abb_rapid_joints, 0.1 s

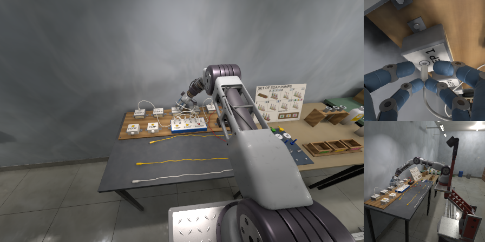R joints 0 73 55 -133 -48 -8, 1017 129 86, 23 54 -81, -92 39 0, 22, tips 18 -19 131, 18 19 130, -18 8 146, -18 -9 146. Torso joints 517. Base. Head -6 45. Camera 231 182 692, 71 -7 -70, -10 -100 0
MoveAbsJ [0.5,72.7,54.5,-133.3,-48.1,-8.4], vmax, fine, tool0;
g_MoveTo 22.5;
Set_thumb [18.4,-19.3,130.7];
Set_index [18.4,19.2,130.4];
Set_middle [-18.4,7.8,145.7];
Set_ring [-18.4,-9.1,146.0];
Set_torso [517.3];
Set_base [0.0,0.0,0.0];
Set_head [-5.7,44.7];

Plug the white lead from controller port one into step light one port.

MoveAbsJ [0.4,73.3,54.4,-133.4,-47.8,-8.4], vmax, fine, tool0;
Set_thumb [18.4,-19.3,130.8];
Set_index [18.4,19.6,130.5];
Set_middle [-18.4,-5.9,139.1];
Set_ring [-18.4,3.7,140.2];
Set_head [-5.8,44.7];
